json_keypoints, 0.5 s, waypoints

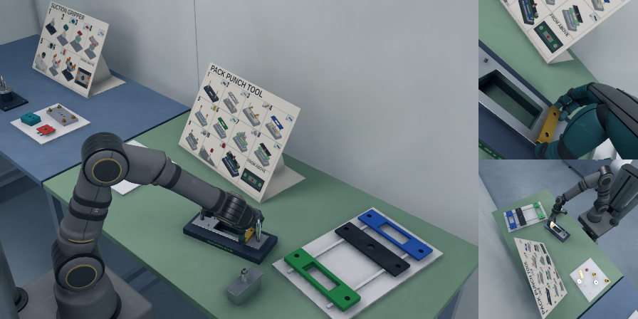R 473 -133 41, 5 7 -100, 99 16 6, 46, tips 12 10 104, 20 73 105, 5 64 105. Base. Camera -328 -859 1013, 60 57 -56, 69 -73 -1
{"arm": {"points": [467.2, -140.5, 160.3, 440.7, -137.8, 38.7, 506.1, -127.4, 42.8], "thumb": [12.3, 9.6, 104.3], "index": [20.1, 73.1, 105.2], "middle": [5.3, 64.2, 104.8]}, "base": [0.0, 0.0, 0.000]}

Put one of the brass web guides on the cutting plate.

{"arm": {"points": [467.3, -140.6, 176.3, 434.2, -138.9, 54.3, 512.6, -126.3, 59.2], "thumb": [12.4, 1.9, 104.4], "index": [19.9, 79.9, 105.2], "middle": [5.4, 73.6, 104.7]}, "base": [0.0, 0.0, -0.001]}
